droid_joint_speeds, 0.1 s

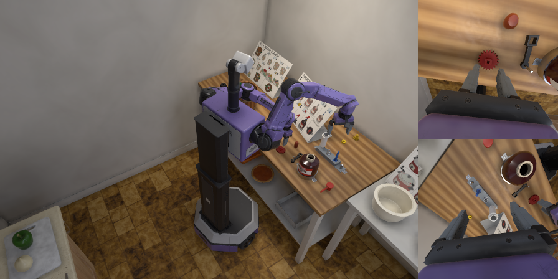R joints 155 -5 -33 98 40 -75 -66, 470 -420 1095, 0 0 -100, -76 64 0, 94. L joints 77 -6 89 87 -68 -109 -63, 353 -150 889, 0 0 -100, -21 -98 0, 40. Torso joints 758. Base. Camera -828 -896 2335, 42 54 -73, 76 -65 -4

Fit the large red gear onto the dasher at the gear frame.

[-0.01, 0.00, 0.00, -0.01, 0.00, 0.00, 0.00, 0.00, -0.24, -0.01, -0.20, -0.15, -0.37, 0.31, -0.22, 0.57, 0.001, 0.000, 0.000, 0.00]
